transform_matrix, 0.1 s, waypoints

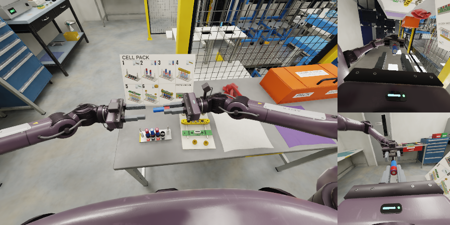R 440 -30 237, -1 100 -3, 100 1 0, 17. L 435 66 237, 1 -100 -3, 100 1 0, 40. Base. Head -6 53. Camera 130 -7 624, 60 -6 -80, -10 -100 0
right matrix: 0.001 1.000 -0.007 0.440 0.035 0.007 0.999 -0.030 0.999 -0.002 -0.035 0.237; gripper: 0.017
left matrix: -0.005 1.000 0.006 0.435 0.034 0.007 -0.999 0.066 -0.999 -0.004 -0.034 0.237; gripper: 0.040
base: 0.000 0.000 0.000
head: -0.099 0.919

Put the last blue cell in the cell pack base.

right matrix: 0.003 1.000 -0.003 0.437 0.002 0.003 1.000 -0.027 1.000 -0.004 -0.002 0.239; gripper: 0.000
left matrix: 0.000 1.000 0.007 0.435 0.007 0.007 -1.000 0.066 -1.000 0.000 -0.007 0.239
head: -0.090 0.918
